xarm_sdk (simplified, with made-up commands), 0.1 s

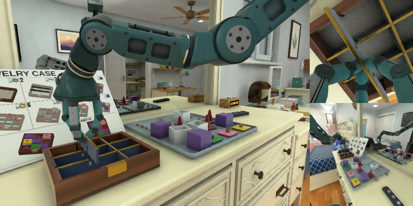R 426 486 96, 11 -2 -99, -86 -51 -8, 1, tips 0 -7 151, 11 6 153, -6 3 152. Base. Camera -12 586 238, 79 -59 -15, -60 -80 -2
arm.set_servo_cartesian([425.7, 485.5, 95.6, -175.3, -4.2, -59.5])
arm.set_gripper_position(4)
arm.move_thumb(0.0, -6.6, 151.1)
arm.move_index(11.0, 6.3, 153.0)
arm.move_middle(-5.9, 3.4, 151.5)
base.move(0.0, 0.0, 0.0)

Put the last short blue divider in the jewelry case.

arm.set_servo_cartesian([425.8, 485.5, 93.5, -175.7, -5.1, -59.4])
arm.set_gripper_position(33)
arm.move_thumb(0.0, 7.2, 143.2)
arm.move_index(-11.1, -6.7, 138.7)
arm.move_middle(12.0, -7.5, 138.6)
base.move(0.1, 0.0, 0.0)
